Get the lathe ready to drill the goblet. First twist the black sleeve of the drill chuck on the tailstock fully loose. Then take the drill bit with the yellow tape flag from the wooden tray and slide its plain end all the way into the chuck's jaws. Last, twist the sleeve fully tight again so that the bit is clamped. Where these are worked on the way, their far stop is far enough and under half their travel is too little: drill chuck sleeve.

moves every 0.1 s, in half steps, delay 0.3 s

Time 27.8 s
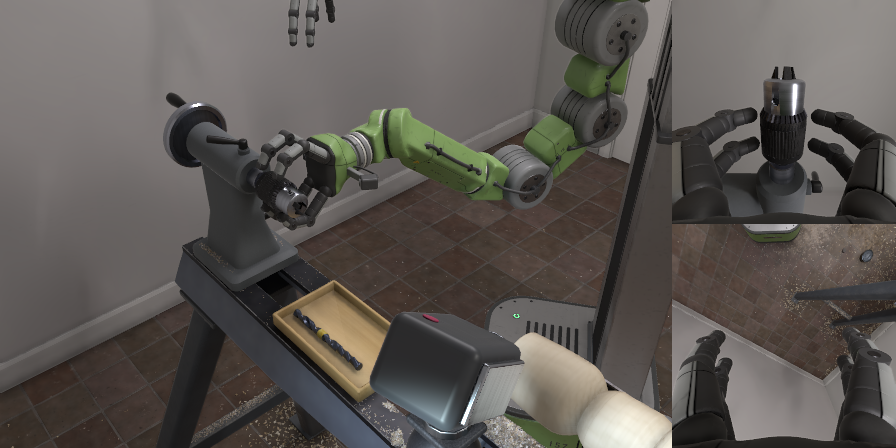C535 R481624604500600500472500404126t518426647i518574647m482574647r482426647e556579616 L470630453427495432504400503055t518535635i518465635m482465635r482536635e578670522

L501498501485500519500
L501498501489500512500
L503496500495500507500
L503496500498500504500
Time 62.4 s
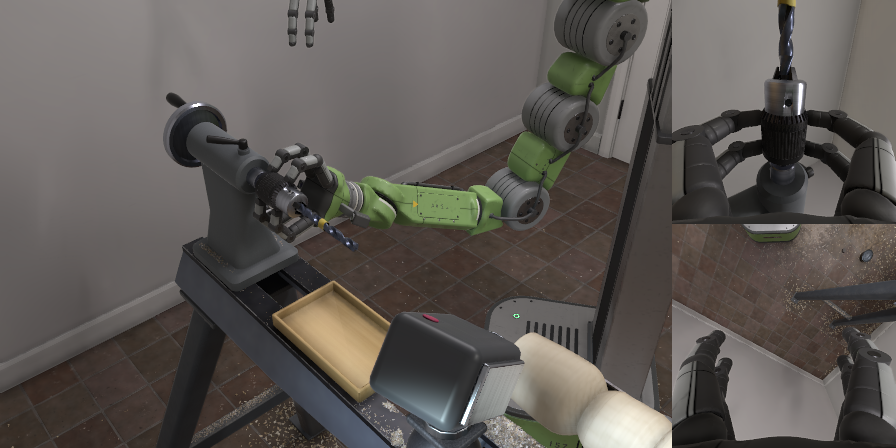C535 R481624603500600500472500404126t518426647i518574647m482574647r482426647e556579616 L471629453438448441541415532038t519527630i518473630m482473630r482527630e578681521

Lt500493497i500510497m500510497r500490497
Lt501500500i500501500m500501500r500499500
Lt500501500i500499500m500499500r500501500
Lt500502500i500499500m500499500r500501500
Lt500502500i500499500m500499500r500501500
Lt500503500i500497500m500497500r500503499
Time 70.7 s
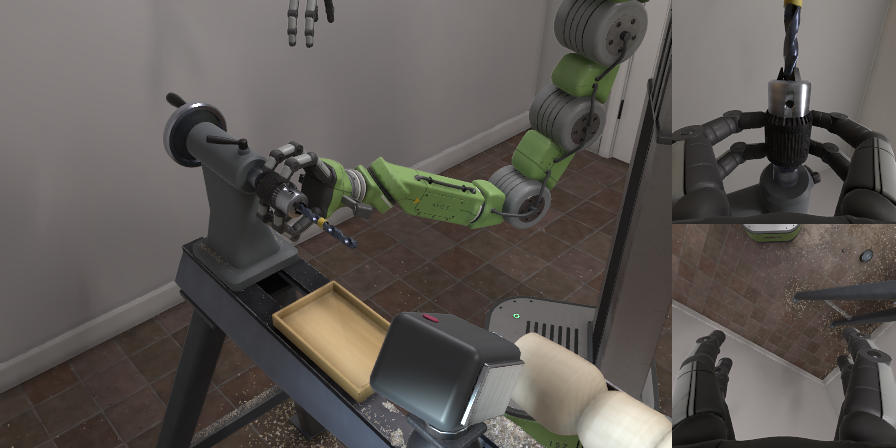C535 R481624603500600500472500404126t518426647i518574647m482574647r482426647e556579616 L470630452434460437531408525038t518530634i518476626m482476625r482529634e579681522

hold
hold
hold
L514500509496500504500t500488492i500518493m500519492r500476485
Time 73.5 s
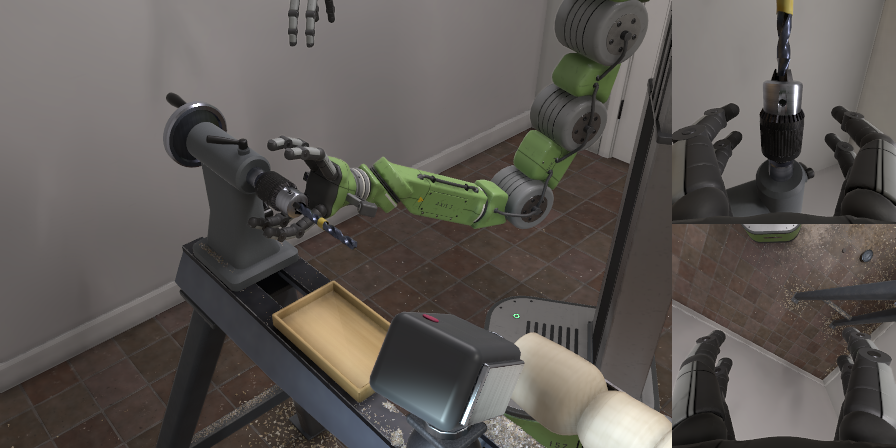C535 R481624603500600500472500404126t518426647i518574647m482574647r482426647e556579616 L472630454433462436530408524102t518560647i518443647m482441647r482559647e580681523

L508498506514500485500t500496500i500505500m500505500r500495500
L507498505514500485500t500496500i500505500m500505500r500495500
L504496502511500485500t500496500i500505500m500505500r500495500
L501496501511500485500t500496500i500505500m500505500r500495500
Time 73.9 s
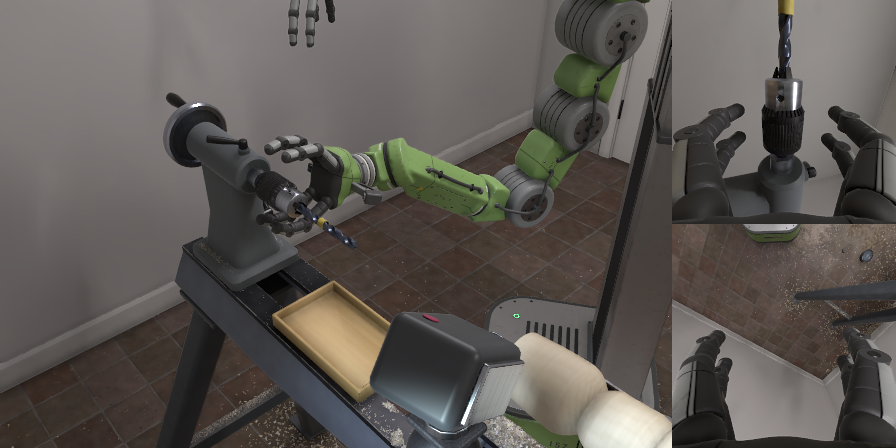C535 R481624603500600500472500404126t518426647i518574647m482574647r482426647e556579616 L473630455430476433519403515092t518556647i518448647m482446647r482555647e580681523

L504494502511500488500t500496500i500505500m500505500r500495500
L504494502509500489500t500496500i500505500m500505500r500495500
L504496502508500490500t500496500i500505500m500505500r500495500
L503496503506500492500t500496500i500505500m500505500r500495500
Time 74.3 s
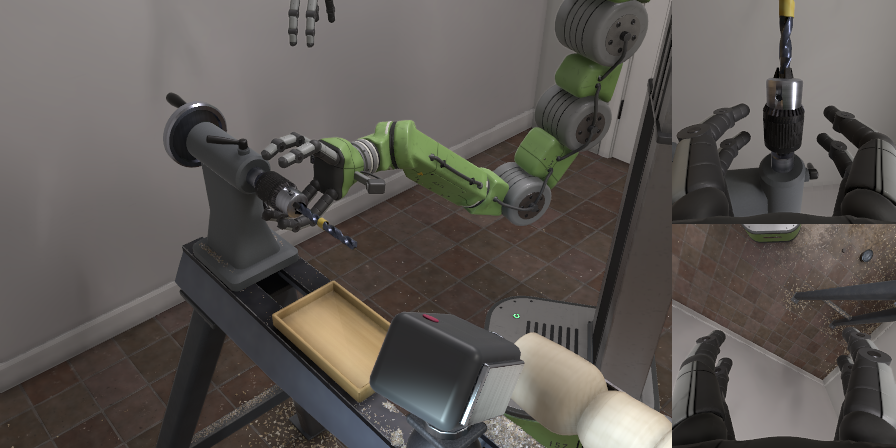C535 R481624604500600500472500404126t518426647i518574647m482574647r482426647e556579616 L473631455428490432508401506081t518551646i518454647m482452647r482549647e578680523

L501496501505500493500t500496500i500505500m500505500r500495500
L501496501504500496500t500496500i500505500m500505500r500495500
L503496500503500497500t500495500i500505500m500505500r500495500
L504496502503500497500t500495500i500505500m500505500r500495500
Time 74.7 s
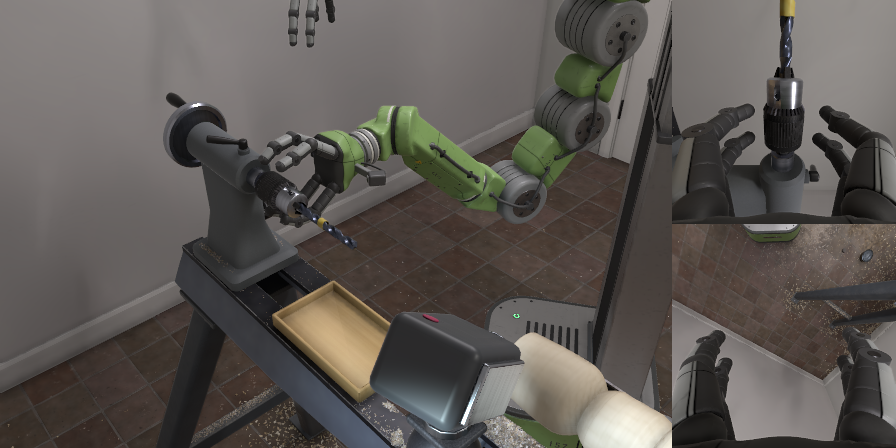C535 R481624603500600500472500404126t518426647i518574647m482574647r482426647e556579616 L473631455427499432501400500071t518546646i518460647m482457647r482543647e576678522

L504498502501500499500t500495500i500505500m500505500r500495500
Lt500495500i500505500m500505500r500495500
Lt500495500i500505500m500505500r500495500
Lt500495500i500505500m500505500r500495500
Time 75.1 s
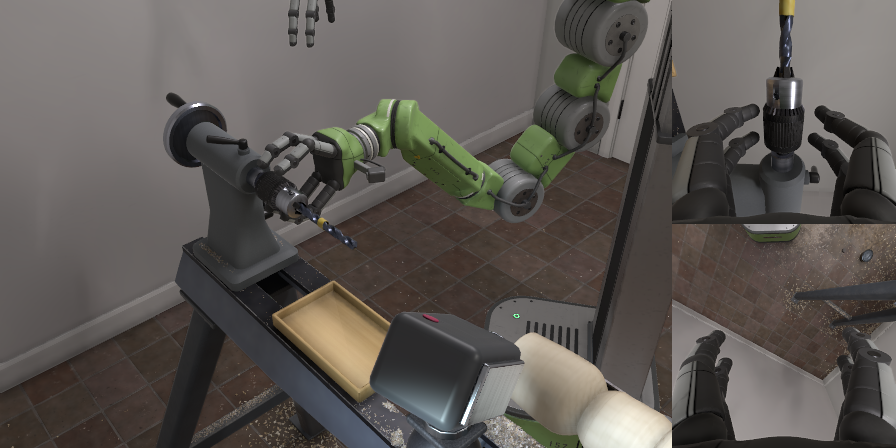C535 R481624603500600500472500404126t518426647i518574647m482574647r482426647e556579616 L473630455427503432498400498059t518541646i518465647m482463647r482537647e575677521

Lt500495500i500505500m500505500r500495500
Lt500495500i500499500m500505500r500495500
Lt500495500i500499500m500505500r500499500
Lt500495500m500501500
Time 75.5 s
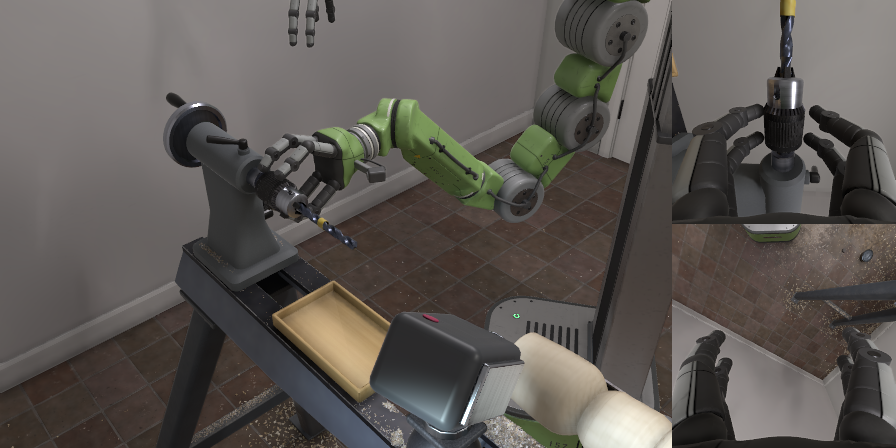C535 R481624603500600500472500404126t518426647i518574647m482574647r482426647e556579616 L473631455427504432498400498048t518535646i518470647m482469647r482532647e575677521

Lt500498500
Lt500490497i500516496m500517495r500483495
L503498500497500503500t500481493i500530489m500531488r500470489
L503498500495500507500t500474490i500539483m500540482r500462483
L504498502491500511500i500537484r500463484
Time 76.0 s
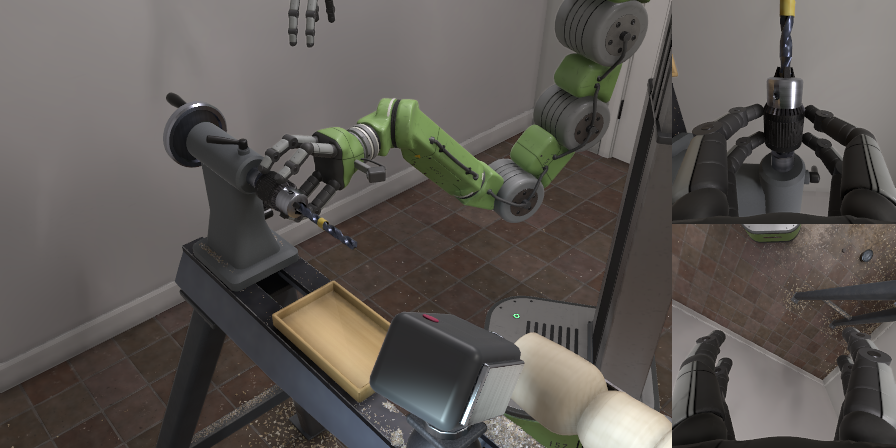C535 R481624604500600500472500404126t518426647i518574647m482574647r482426647e556579616 L473630455427503432498400498043t518529647i518470647m482471647r482530647e575677521

L504498502488500516500i500536485m500538483
L504500502483500520500
L506500500480498526500i500534486m500536484
L506498500476498530500t500473490i500532488m500535486r500461483
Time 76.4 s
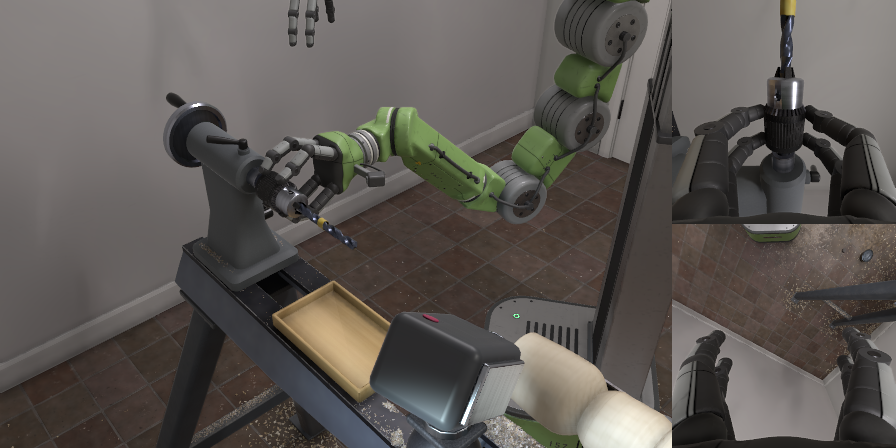C535 R481624603500600500472500404126t518426647i518574647m482574647r482426647e556579616 L473631455427496432503400502038t518527646i518473645m482473646r482528646e576678522

L506496500474500531500t500472489i500530490m500532488r500460482
L507494502477500531500i500527491m500530490r500459480
L507492502479500530500i500525493m500528491r500459480
L507492502479500527500
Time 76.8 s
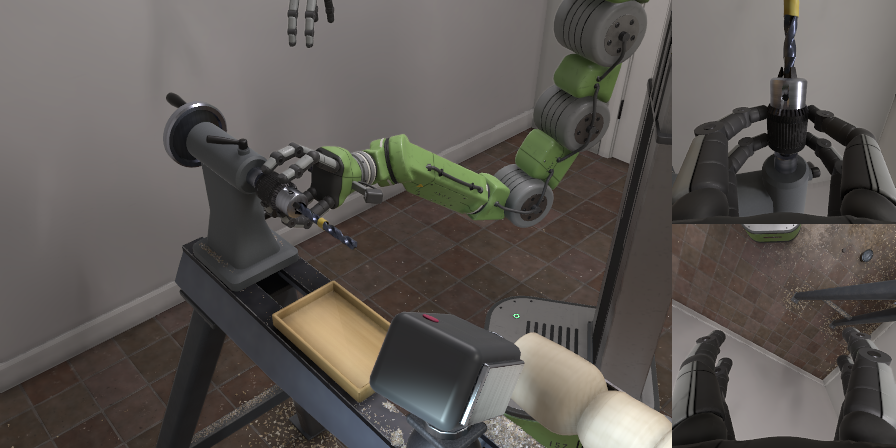C535 R481624603500600500472500404126t518426647i518574647m482574647r482426647e556579616 L473632455430476433519403516037t518531647i518477643m482477643r482531648e580681523

L507492502479500524500i500523495m500527493r500458480
L508490503485500522500
L508490506491500519500
L508490506493500517500t500469487i500523496m500525494r500457479
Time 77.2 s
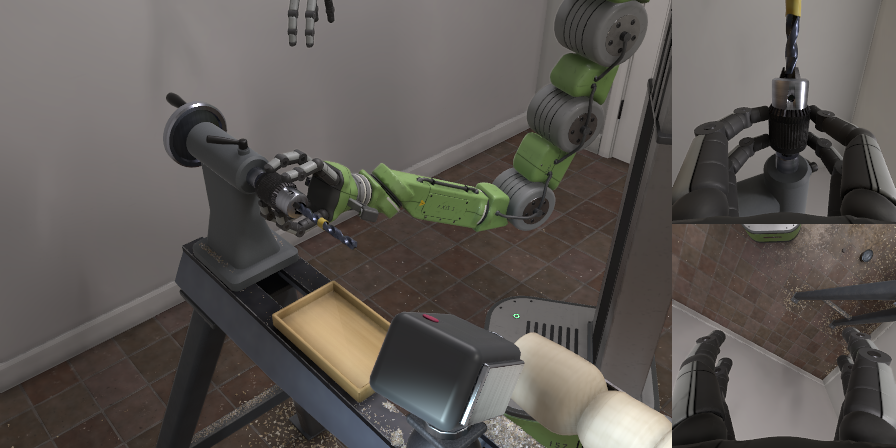C535 R481624603500600500472500404126t518426647i518574647m482574647r482426647e556579616 L472632455435457438533410528037t518532648i518479641m482479641r482532648e581683523

hold
hold
hold
R508500503 L507490502t500473489i500522496m500524495r500462484
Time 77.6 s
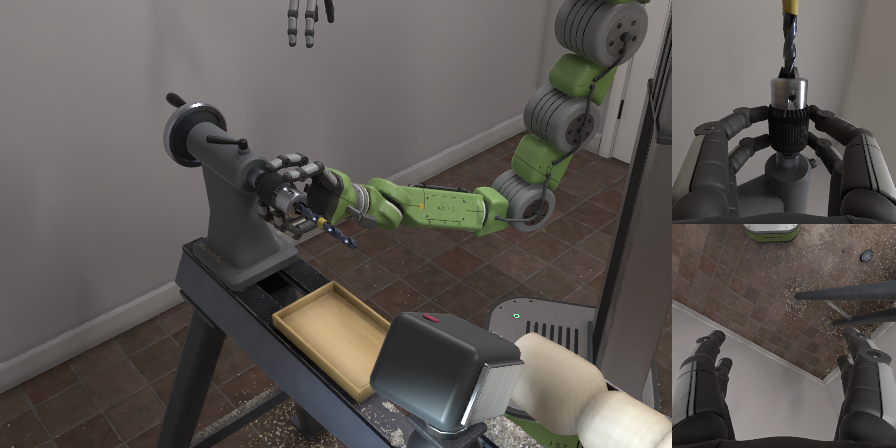C535 R481624603500600500472500404126t518426647i518574647m482574647r482426647e556580616 L472632455436450441537413533038t518531648i518478642m482478642r482532649e581683523

Lt500487496i500510499m500511499r500481494
Lt500499500i500501501m500501501r500501500
Lt500501500i500499501m500499501
L506488503r500501500
R507500502 Lt500501500i500498500m500499500r500501500
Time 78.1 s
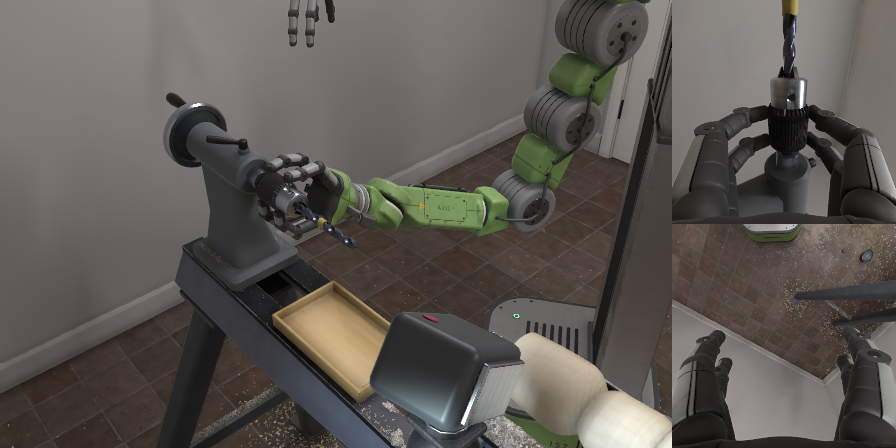C535 R481624603500600500472500404126t518426647i518574647m482574647r482426647e556580616 L473632455436450441537413533039t518532648i518477642m482478642r482532649e581683523

Re503496500 L504488502t500503500i500497500m500498500r500504500
Lt500508499i500488502m500489502r500508498
Lt500508499i500482503m500482503r500509498
Lt500505499i500482503m500482503r500506498
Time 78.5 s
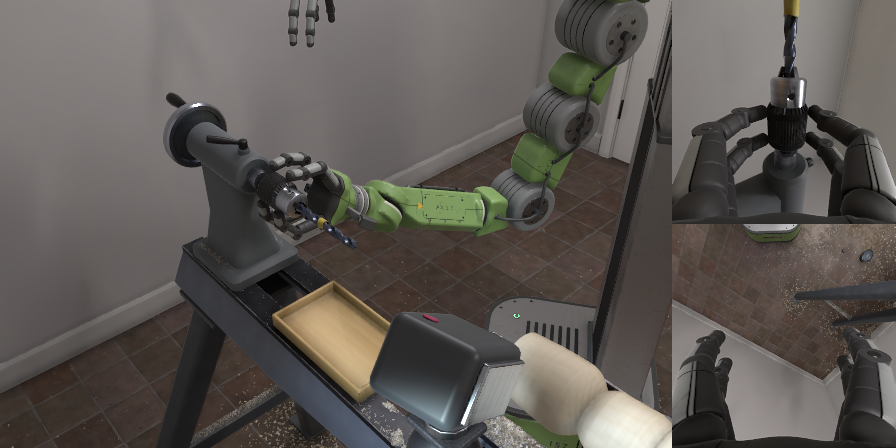C535 R481624604500600500472500404126t518426647i518574647m482574647r482426647e556580616 L473632455438448441540415533044t518534648i518474643m482474643r482534649e581683523

Li500492501m500492501r500502499
Li500499500m500499500
Li500502500m500502500
Lm500502500
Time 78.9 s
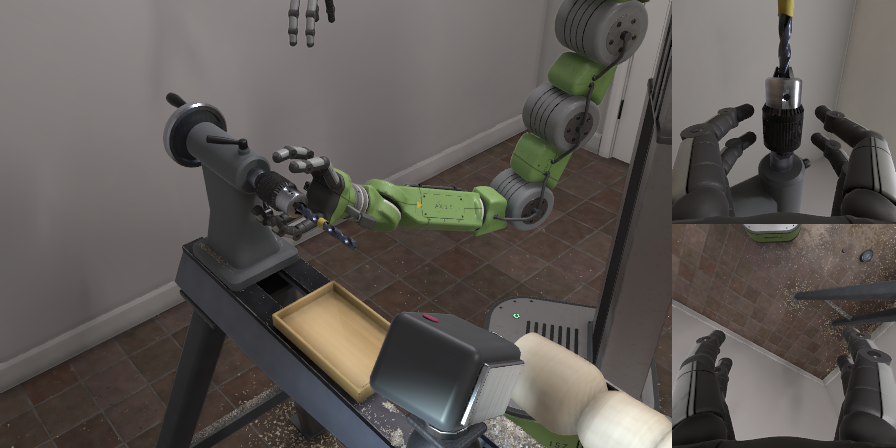C535 R481624604500600500472500404126t518426647i518574647m482574647r482426647e556579616 L473631455439447441541415533070t518542647i518457647m482456647r482542647e580683523

hold
L506500503
L510502508
L514506512
L516508515
L522514521
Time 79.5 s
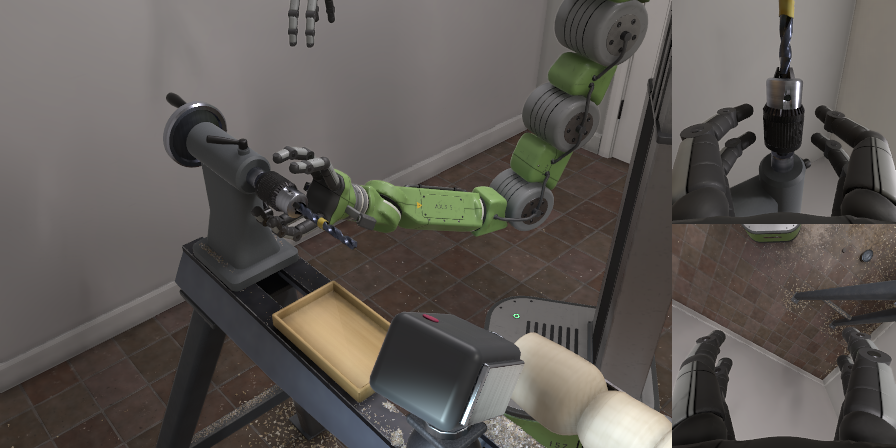C535 R481624604500600500472500404126t518426647i518574647m482574647r482426647e556579616 L473631455439447441541415533069t518542647i518458647m482458646r482542647e580683523

L530520527
L539528535
L546532542
L543532542
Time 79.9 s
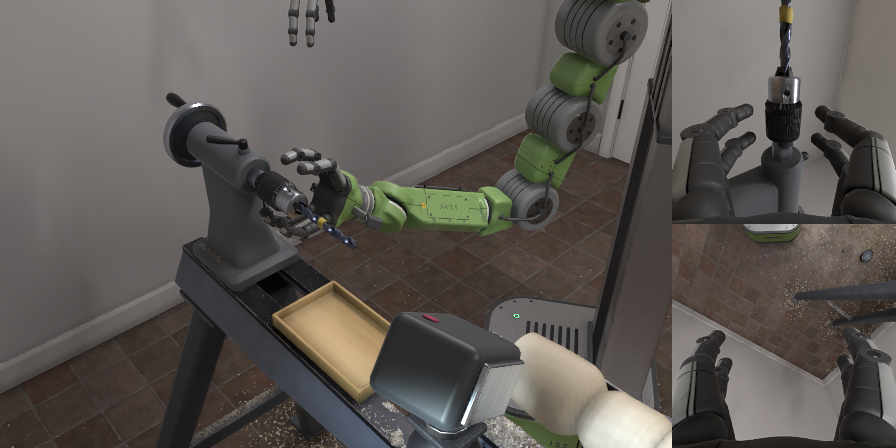C535 R481624604500600500472500404126t518426647i518574647m482574647r482426647e556579616 L476634458439447441541415533069t518542647i518458647m482458646r482542647e584684525

L536528534
R506500500 L527520524
R506500500 L518512516
L510504508
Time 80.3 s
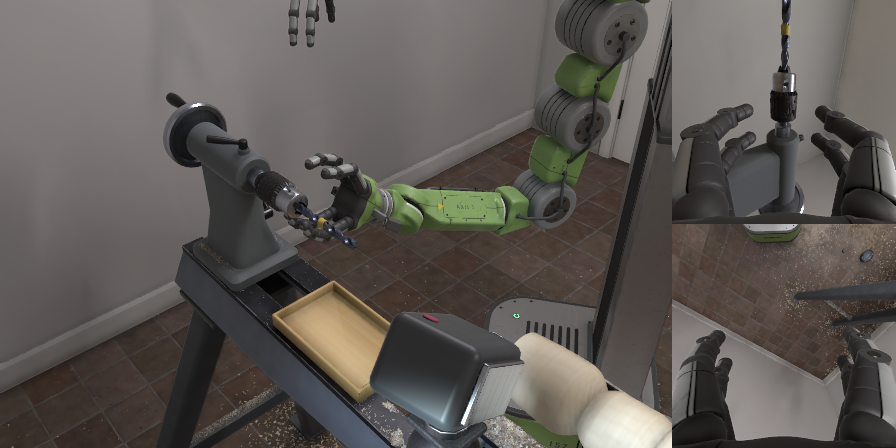C535 R481624604500600500472500404126t518426647i518574647m482574647r482426647e556579616 L485641466439447441541415533069t518542647i518458647m482458646r482542647e595687530

L504500504
hold
hold
hold
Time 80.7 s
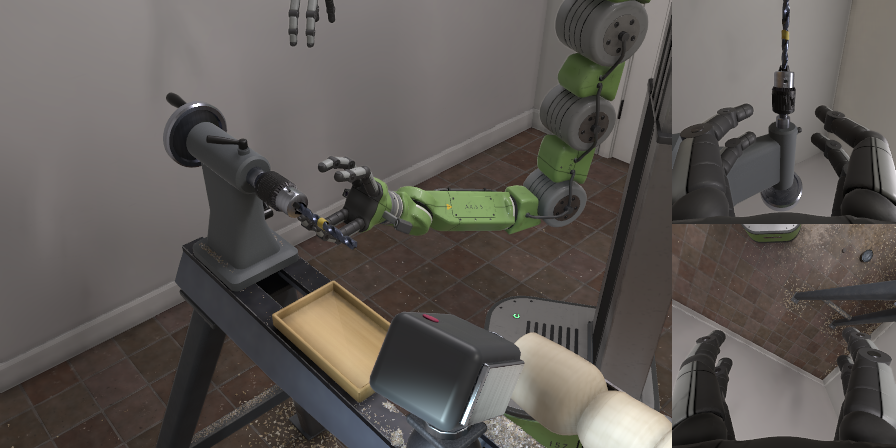C535 R481624603500600500472500404126t518426647i518574647m482574647r482426647e556579616 L488644470439447441541415533069t518542647i518458647m482458646r482542647e599688532

hold
hold
hold
hold
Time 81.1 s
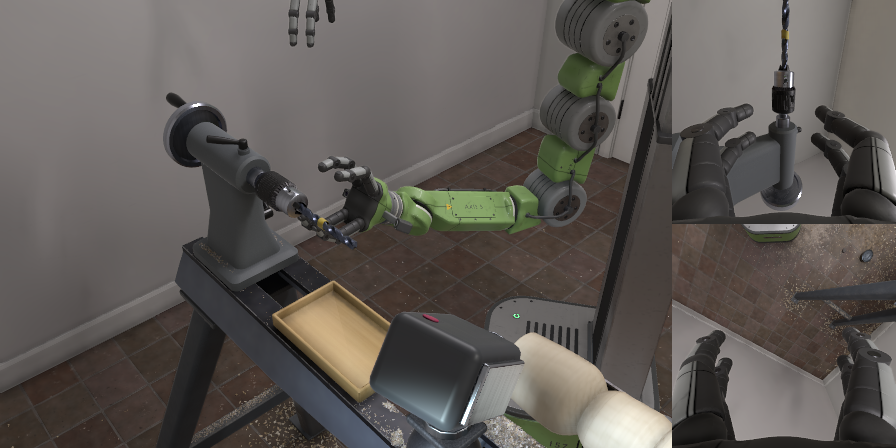C535 R481624603500600500472500404126t518426647i518574647m482574647r482426647e556579616 L488644470439447441541415533069t518542647i518458647m482458646r482542647e599688532

hold
hold
hold
hold
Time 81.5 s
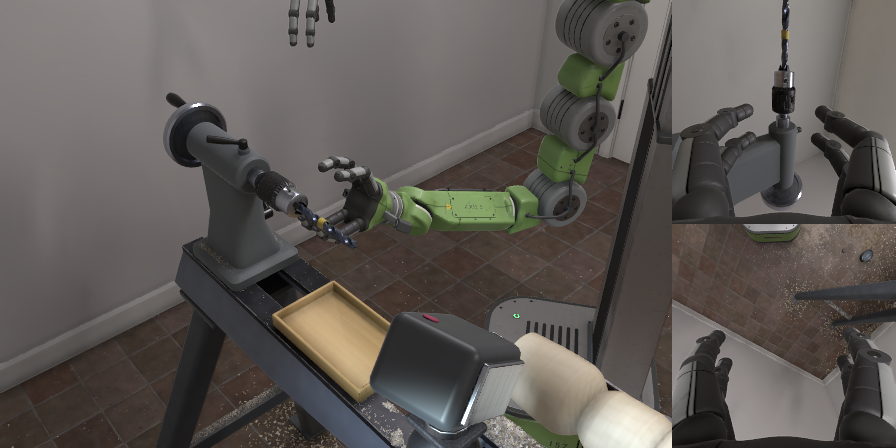C535 R481624603500600500472500404126t518426647i518574647m482574647r482426647e556579616 L488644470439447441541415533069t518542647i518458647m482458646r482542647e599688532

done
